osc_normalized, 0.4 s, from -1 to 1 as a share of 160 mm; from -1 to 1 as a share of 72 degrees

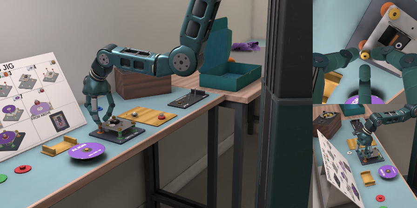R 480 -159 61, 0 0 -100, -86 52 0, 21, tips 0 -19 153, 17 10 153, -17 10 153. Base. Camera 177 1090 543, 8 -94 -32, -100 -7 -3

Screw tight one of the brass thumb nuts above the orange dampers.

[-0.003, 0.001, -0.041, 0.000, 0.000, 0.000, 0.71, 0.000, 0.000, 0.000, 0.000, 0.000, 0.000, 0.000, 0.000, 0.000, 0.000, 0.000, 0.000]
